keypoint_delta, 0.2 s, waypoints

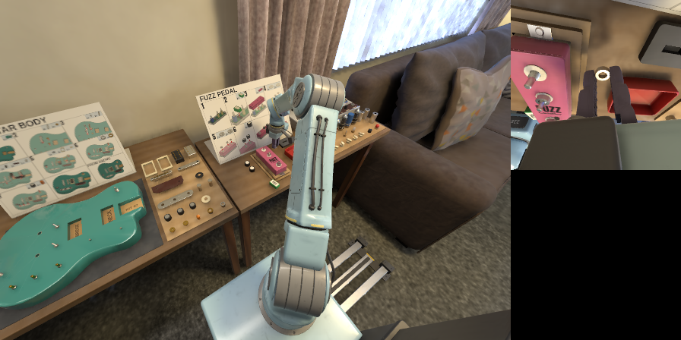R 90 596 713, -1 100 -1, 58 1 81, 15. Camera 1446, 0 73 68, 100 0 0

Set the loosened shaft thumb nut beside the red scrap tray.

R510524508504500517496500483
